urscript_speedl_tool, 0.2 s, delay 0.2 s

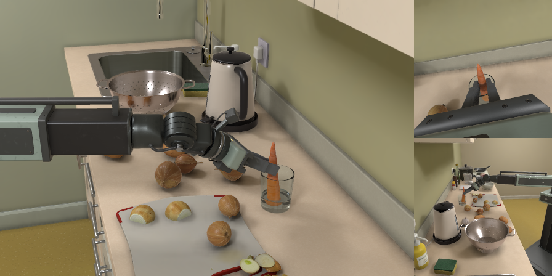R 152 631 1195, 80 50 34, 40 -1 -92, 20. Camera 747, 0 42 91, 100 -1 0

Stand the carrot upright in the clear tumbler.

speedl(in_tool([-0.018, 0.003, -0.020, -0.03, 0.00, -0.05]), a=5)
rq_move(137)
